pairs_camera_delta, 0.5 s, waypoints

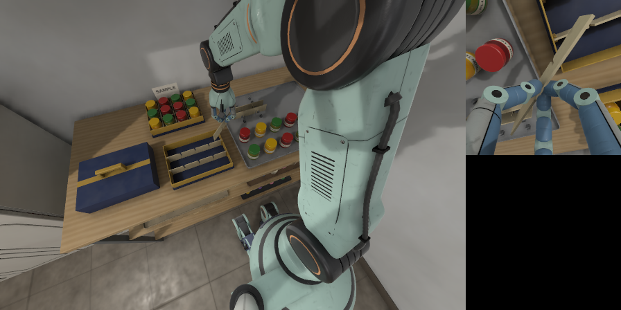R -35 -148 635, 2 48 88, -88 -40 24, 0, tips 0 -10 146, 6 4 146, -6 4 146. Base. Camera 1433, 0 -48 -88

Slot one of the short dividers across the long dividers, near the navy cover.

position x=-124 y=+87 z=-49 rotation rx=-0.3 ry=-16.1 rz=-30.9 grip=+1 thumb thumb_x=+0 thumb_y=+13 thumb_z=-7 index index_x=-14 index_y=-9 index_z=-10 middle middle_x=+14 middle_y=-9 middle_z=-10 | base forward=+0 left=+0 turn_left=+0.0
